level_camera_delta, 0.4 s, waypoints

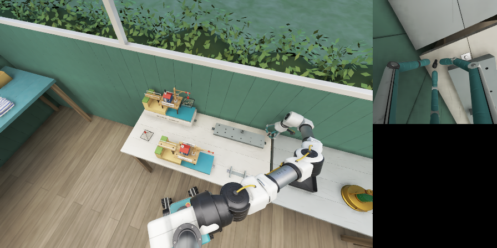R 664 1066 535, 2 99 15, -95 7 -30, 28, tips 0 -20 199, 18 10 199, -18 10 200. Base. Camera 1104, -1 86 51, 100 1 0

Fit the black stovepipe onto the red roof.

R500503500500500500493t500505500i496498500m505497500 B500500500
